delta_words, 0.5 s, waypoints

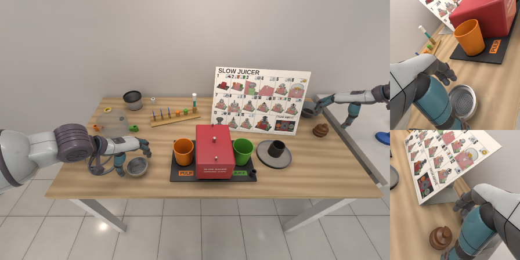R 626 535 557, -2 100 0, -64 -1 77, 95, tips 21 0 153, 34 115 155, 9 116 155. L -241 585 353, 0 100 -1, -64 0 -76, 99, tips 22 2 153, 34 -118 155, 9 -118 155. Base. Head 0 48. Camera 641, 0 74 67, 100 0 0

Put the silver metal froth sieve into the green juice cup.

R right 0 tipaway 0 open 1t500500500i500500500m500500500 L down 25 open 1t500500500i500500500m500500500 B499500500 E500500
